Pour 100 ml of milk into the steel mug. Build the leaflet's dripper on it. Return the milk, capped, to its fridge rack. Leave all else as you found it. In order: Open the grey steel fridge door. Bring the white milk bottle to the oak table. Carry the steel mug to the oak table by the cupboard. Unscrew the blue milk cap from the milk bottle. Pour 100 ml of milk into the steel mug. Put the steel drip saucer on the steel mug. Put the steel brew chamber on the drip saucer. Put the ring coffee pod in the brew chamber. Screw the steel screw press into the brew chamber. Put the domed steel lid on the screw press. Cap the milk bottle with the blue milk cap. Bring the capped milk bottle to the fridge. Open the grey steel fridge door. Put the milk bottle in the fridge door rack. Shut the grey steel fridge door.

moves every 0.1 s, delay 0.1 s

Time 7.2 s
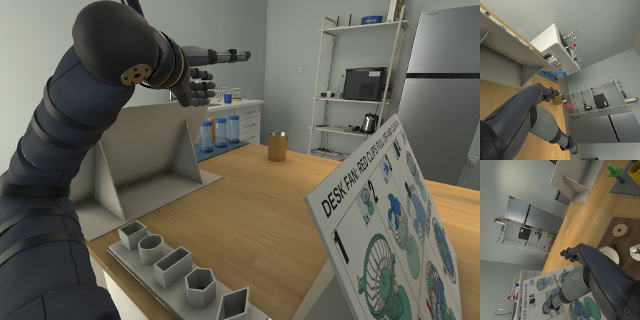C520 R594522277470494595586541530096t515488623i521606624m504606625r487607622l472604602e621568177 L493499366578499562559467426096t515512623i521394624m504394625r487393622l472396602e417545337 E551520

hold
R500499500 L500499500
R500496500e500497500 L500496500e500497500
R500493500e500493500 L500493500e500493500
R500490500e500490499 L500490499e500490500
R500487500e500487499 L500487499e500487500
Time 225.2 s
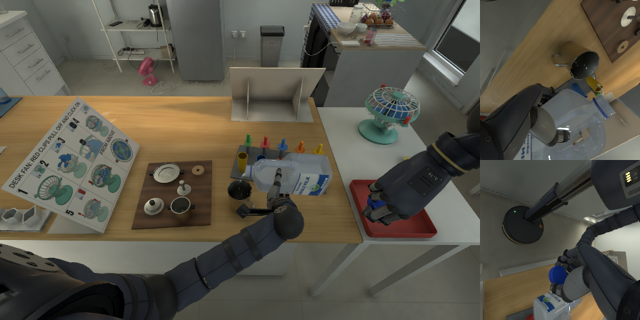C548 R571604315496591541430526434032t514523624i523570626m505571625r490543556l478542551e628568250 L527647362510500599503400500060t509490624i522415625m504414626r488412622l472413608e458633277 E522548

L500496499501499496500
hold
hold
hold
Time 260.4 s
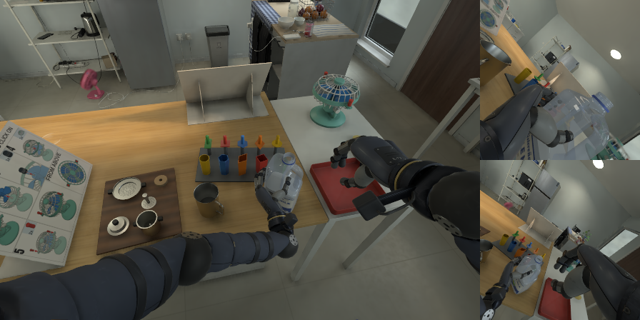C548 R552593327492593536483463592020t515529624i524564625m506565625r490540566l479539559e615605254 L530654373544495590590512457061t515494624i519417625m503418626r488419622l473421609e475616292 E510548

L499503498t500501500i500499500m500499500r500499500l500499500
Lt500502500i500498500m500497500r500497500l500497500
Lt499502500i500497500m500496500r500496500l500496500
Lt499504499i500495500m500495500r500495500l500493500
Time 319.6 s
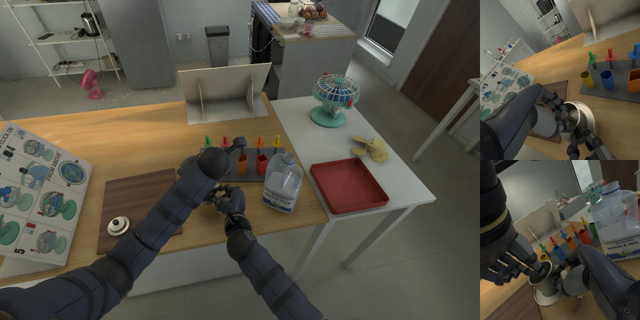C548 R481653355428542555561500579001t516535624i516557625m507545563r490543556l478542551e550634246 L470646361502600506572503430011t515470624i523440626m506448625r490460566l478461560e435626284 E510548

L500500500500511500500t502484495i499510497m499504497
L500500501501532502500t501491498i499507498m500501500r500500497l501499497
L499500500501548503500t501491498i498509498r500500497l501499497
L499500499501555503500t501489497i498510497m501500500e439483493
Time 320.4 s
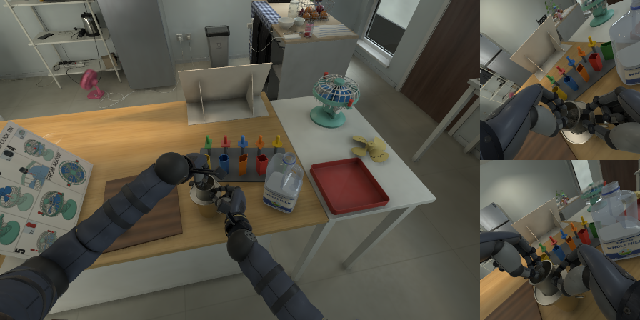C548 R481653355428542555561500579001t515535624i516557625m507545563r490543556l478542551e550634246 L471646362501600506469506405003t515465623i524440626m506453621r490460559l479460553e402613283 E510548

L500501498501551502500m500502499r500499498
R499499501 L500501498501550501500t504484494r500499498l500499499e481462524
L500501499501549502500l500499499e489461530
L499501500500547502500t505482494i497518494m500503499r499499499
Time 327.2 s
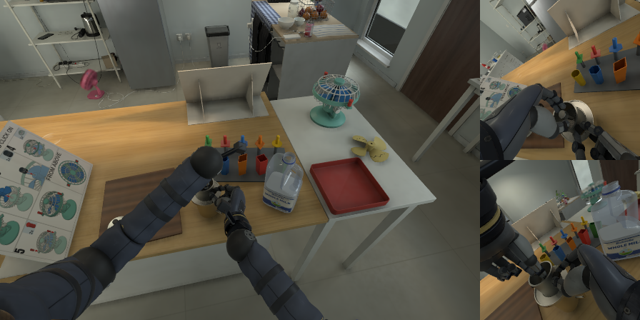C548 R481653355428542555561500579001t516535624i516557625m507545563r490543556l478542551e550634246 L471647361502600501568499427022t515472625i523435625m506435625r490460566l479461559e433623289 E510548

hold
hold
L500500500t500496500i500503500m500504500
Lt500494500i500505500m500505500
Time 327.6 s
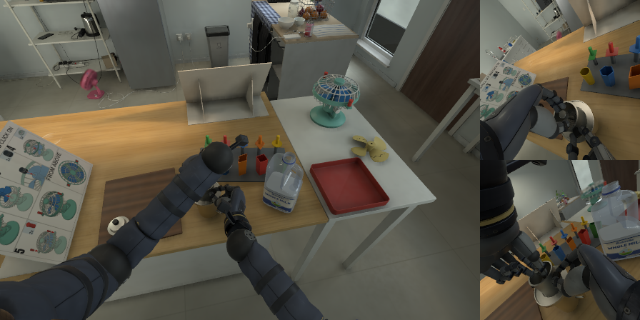C548 R481653355428542555561500579001t516535624i516557625m507545563r490543556l478542551e550634246 L471647361500600500572500431022t515472625i523435625m506435625r490460566l479461559e435623290 E510548

L501500500500501500500t500494500m500505500
Li500505500m500505500
Lt500500499i500505500m500505500
L499500500500501500500i500500499m500506500
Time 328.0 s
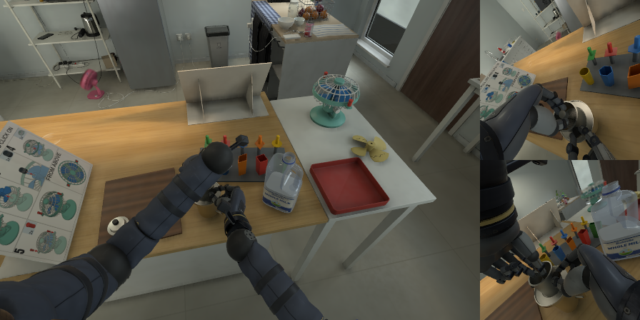C548 R481653355428542555561500579001t516535624i516557625m507545563r490543556l478542551e550634246 L471647361500600500572500430012t515468625i524439626m506441626r490460566l479461559e434623289 E510548

Lt500497499i500502499m500501499
Lt501488497i499505498m500503498r500500499l500500499
Lt501481495i499509498m500505497r500500497l500500497
L500500500500505500500m500507497
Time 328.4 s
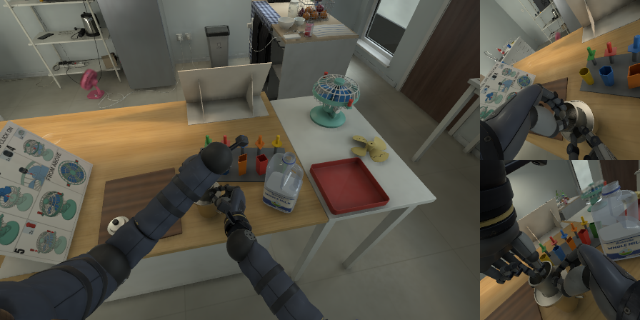C548 R481653355428542555561500579001t516535624i516557625m507545563r490543556l478542551e550634246 L471647361500600500571500430010t515467624i524440625m506443625r490460566l479461559e434623289 E510548

L500500500500523500500i498510497m499507497r500500497l501500497
L499500500500543500500r500500497e454493491
L499500500500553500500t501481493i498511496m499508496r500500497l501499498
Rt504524490 L499501499500555499500t501479492i498513495r500500497l500500498
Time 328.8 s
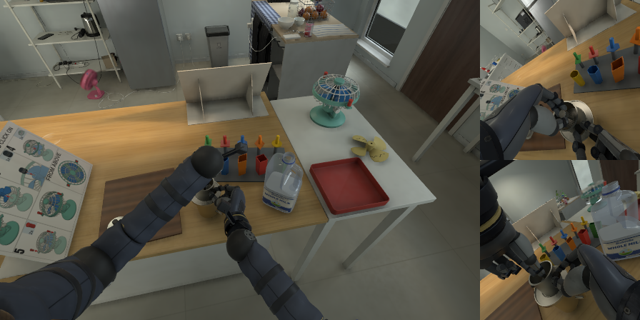C548 R481653355428542555561500579001t516535624i516557625m507545563r490543556l478542551e550634246 L471647361499600500536500407008t516466625i524440626m506445625r490460561l479461555e418620287 E510548

L500500499500556499500t501477491i497514495m500508496r500500497l500500498
L501500499500555499500l500500498
L501500499500553499500i497514495r500499498l500499498
L501500499500552499500t500478492
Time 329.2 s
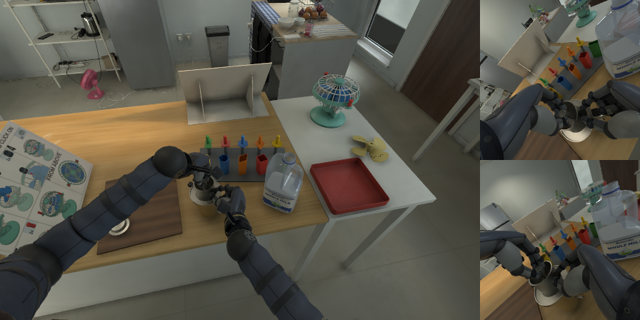C548 R481653355428542555561500579001t515535624i516557625m507545563r490543556l478542551e550634246 L471647361499600500458499409008t517465624i524440626m506445625r490460558l479460553e400610287 E510548

L500500499500550499500e483469518
L501500499499549499500r499499499l500499499e491468525
L500500499499549499500e502474528
L500500500499549499500t499482493i498513495m500506497r500499499l500499499
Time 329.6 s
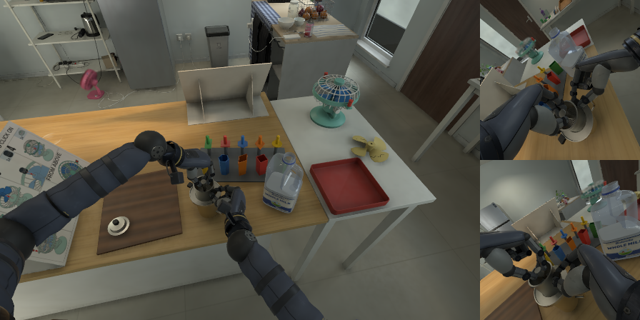C548 R481653355428542555561500579001t515535624i516557625m507545563r490543556l478542551e550634246 L471647361499600500408499461008t517465624i524440626m506445625r490459557l478459551e397597296 E510548

L501500500499550499500t499481493r500498499
L501500499500553499500t498485495i498511496m500505498
L501500499500555500500
L500500499500555500500t498483494i497511496m500505497
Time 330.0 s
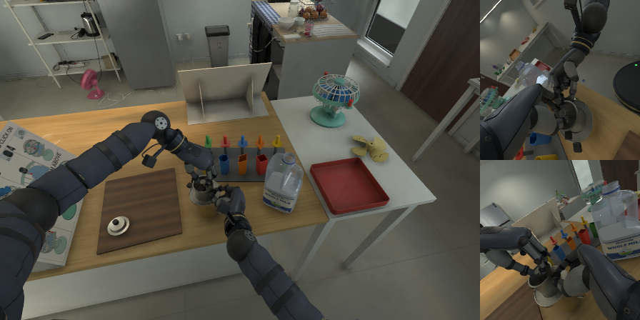C548 R481653355428542555561500580001t515535624i516557625m507545563r490543556l478542551e550634246 L471647361501600500406500535008t516466625i524440626m506445625r490457556l478458551e410595309 E510548

L500500499500555500500t499481493i497512496m500506497
L500500500500555501500t500479491i497513495m500507496
L500499500500547501500t500478491i498514495m500508496
L499499499500526501500t499480492m500507496
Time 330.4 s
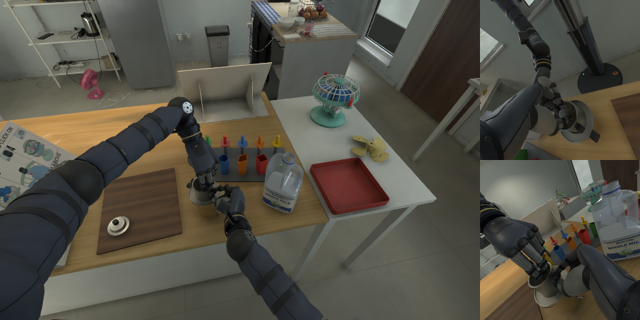C548 R481653355428542555561500580001t515535624i516557625m507545563r490543556l478542551e550634246 L471647361501600500460500592008t516465624i524440626m506445625r490457556l478458551e429589319 E510548

Lt498485495i498511496m500505498
Lt499484495i497512496
Lt499481493m500506497
Lt500488496i499508497m500504498
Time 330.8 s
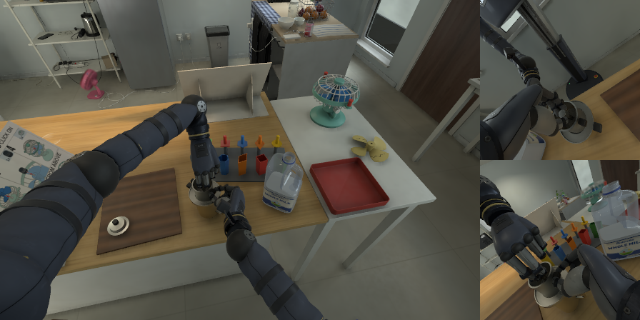C548 R481653355428542555560500580001t515535624i516557625m507545563r490543556l478542551e550634246 L471647361501600500474500596008t515466624i524440626m506444625r490457556l478458551e430588320 E510548

Lt500498500i500501500m500501500
Lt500501500i500499500m500499500
L499500500500499500500t500502500i500497500m500497500
L499500500500490500500t500503500i500496500m500496500e491499498
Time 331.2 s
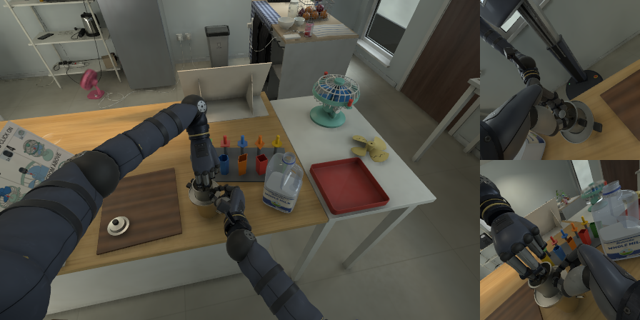C548 R480653355428542555560500580001t515535624i516557625m507545563r490543556l478542551e550634246 L471647361500600500473500596011t515468625i524439626m506444625r490457556l478458551e430588320 E510548

L499500500500470500500t500505500i500495500m500492500r500501501l500501501
L500500500500453500500i500497500m500492500r500503503
L500500500500445500500t500502500m501494500r500502506l501502505
L500499500501444500500m501498500r500501504l501501504
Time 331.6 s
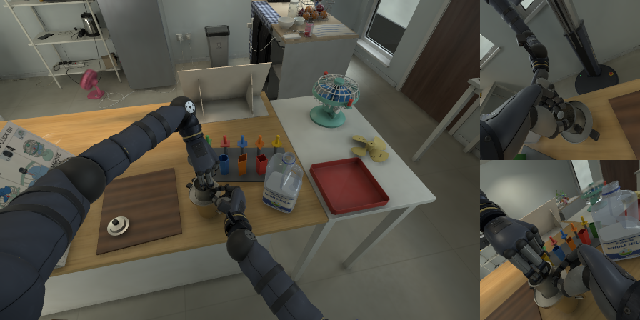C548 R481653355428542555561500579001t515535624i516557625m507545563r490543556l478542551e550634246 L471647361499600500432500573023t515472625i524434626m506435625r490459558l478459552e417593313 E510548

L500499499501444499500t500499500m500501500r500500503l501502504e452511467
L500499499501444499500m500501500r500500502l500501504
L501499500500445499500r500500502l500500504
L502499500500447498500t500501500r500500502e474510469
